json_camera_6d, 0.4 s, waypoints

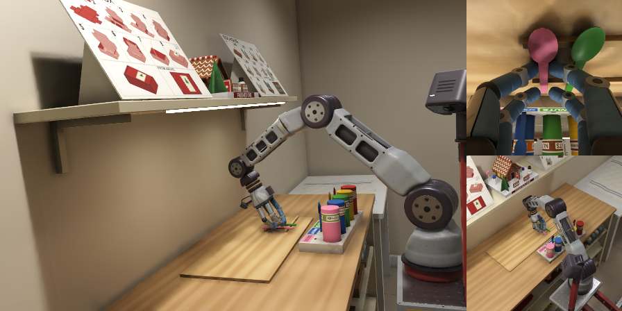R 165 251 1540, 53 84 -9, 36 -13 92, 11, tips 18 -14 146, 18 13 147, -18 13 147, -18 -13 147. Base. Camera 467, -9 -99 -11
{"arm": {"position": [0.165, 0.251, 1.540], "rotation": [-0.763, 0.527, 0.376, 0.364, -0.130, 0.922], "gripper": 0.011, "thumb": [0.018, -0.014, 0.146], "index": [0.018, 0.013, 0.147], "middle": [-0.018, 0.013, 0.147], "ring": [-0.018, -0.013, 0.147]}, "base": [0.000, 0.000, 0.000]}

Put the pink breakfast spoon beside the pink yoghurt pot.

{"arm": {"position": [0.167, 0.230, 1.523], "rotation": [-0.833, 0.517, 0.199, 0.241, 0.015, 0.970], "gripper": 0.010, "thumb": [0.018, -0.014, 0.147], "index": [0.018, 0.012, 0.147], "middle": [-0.018, 0.006, 0.147], "ring": [-0.018, -0.005, 0.147]}, "base": [0.000, 0.000, 0.000]}
